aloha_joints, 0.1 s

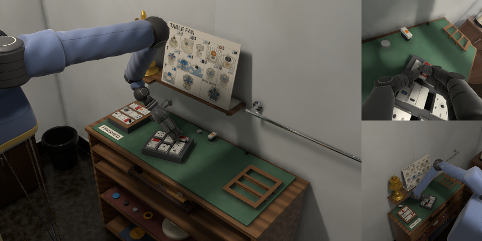R joints 87 9 -138 83 -82 -20 -53, 787 -275 82, 21 -68 -71, -73 -59 34, 9, tips 0 -17 176, 15 8 174, -15 21 179. Torso joints 916. Base. Camera -388 -1335 1238, 62 55 -56, 66 -75 -1
[1.513, 0.158, -2.408, 1.452, -1.428, -0.350, -0.925, 0.06, 0.000, -0.017, 0.176, 0.015, 0.008, 0.174, -0.015, 0.021, 0.179, 0.916, 0.000, 0.000, 0.000]

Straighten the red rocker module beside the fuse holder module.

[1.513, 0.158, -2.408, 1.453, -1.428, -0.350, -0.924, 0.10, 0.000, -0.020, 0.175, 0.015, 0.012, 0.174, -0.015, 0.024, 0.178, 0.916, 0.000, 0.000, 0.000]
